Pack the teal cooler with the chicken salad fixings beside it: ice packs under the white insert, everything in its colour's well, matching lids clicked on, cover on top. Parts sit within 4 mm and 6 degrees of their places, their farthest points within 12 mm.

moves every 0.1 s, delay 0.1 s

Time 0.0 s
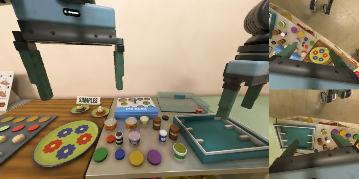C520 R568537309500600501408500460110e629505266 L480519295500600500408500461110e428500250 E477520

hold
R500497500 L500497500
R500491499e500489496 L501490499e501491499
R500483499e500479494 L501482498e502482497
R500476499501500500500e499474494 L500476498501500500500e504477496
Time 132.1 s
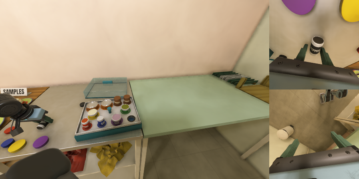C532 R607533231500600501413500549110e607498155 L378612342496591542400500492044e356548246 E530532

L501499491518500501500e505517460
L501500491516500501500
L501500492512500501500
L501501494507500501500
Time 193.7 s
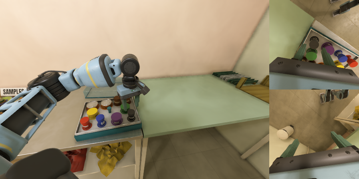C532 R607533231500600501413500549110e607498155 L498585342500600500413500452053e423548330 E530532

hold
hold
B503502500
B510508500
B520516500
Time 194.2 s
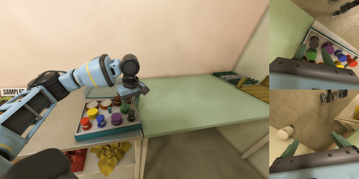C532 R607533231500600501413500549110e606498157 L497585342500600500413500452053e423548332 E530532

B529523500
B535528500
B538531500
B536530500
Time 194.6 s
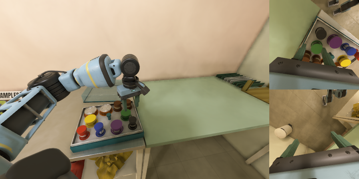C532 R607533231500600501413500549110e606498158 L497586342500600500413500451053e422548333 E530532

B531525500
B523518500
B513510500
L501498497
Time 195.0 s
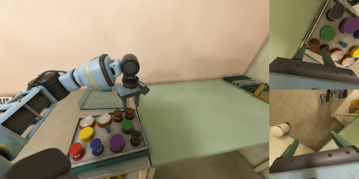C533 R607533231500600500413500549110e607497154 L498586341500600500413500452053e423548329 E530532

hold
hold
hold
hold
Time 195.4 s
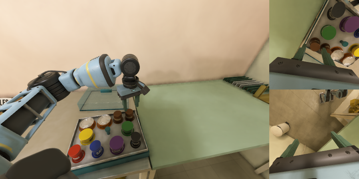C532 R607533231500600501413500549110e607498155 L498585342500600500413500452053e423548331 E530532

hold
hold
L493499507500503500477
L487499516500507500500
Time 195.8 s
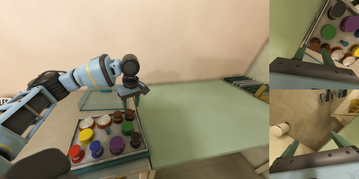C532 R607533231500600501413500549110e607498155 L498585342500600500413500452053e423548330 E530532

L484499519500512500500
L485499518500516500500
L486499517500518500500
L487499516500518500500
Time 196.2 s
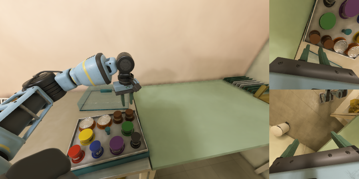C532 R607533231500600501413500549110e607498155 L491585349500600500406500467030e419549329 E530532

L487499515500518500500
L487499515500519500500
L487499516500519500500
L487499515500518500500
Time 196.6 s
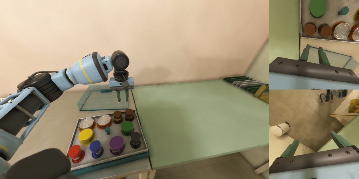C532 R607533231500600501413500549110e607498155 L486585356501600500400500494030e416549328 E530532

L486499515501518500500
L487499515501519500500e496496499
L487499516500519501500e497495499
L487498516500518501500
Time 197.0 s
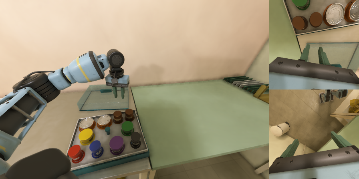C532 R607533231500600501413500549110e607498155 L479584363500600500403500526030e413548328 E530532

L487499515500518500500
L487499515500519500500
L487499515500519500500
L487499515500518500500
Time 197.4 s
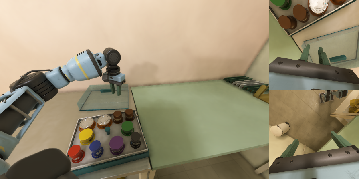C532 R607533231500600501413500549110e607498155 L473583370500600500414500552030e412547327 E530532

L487499516500518500500
L487499516500519500500
L487498515501519500500
L487499515501518500500
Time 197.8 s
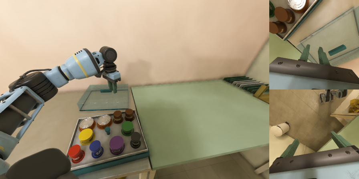C532 R607533231500600501413500549110e607498155 L468583377500600499432501573030e411547327 E530532

L487499515500518500500
L488500516500519500500
L487500516500519500500
L487500515500518500500e503496501
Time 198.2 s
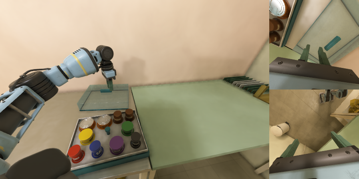C532 R607533231500600501413500549110e607498155 L462583384501600500455501589030e413547327 E530532

L487501515501518500500e502494501
L487502516501519500500
L485505518500519501500
L484508519500517501500
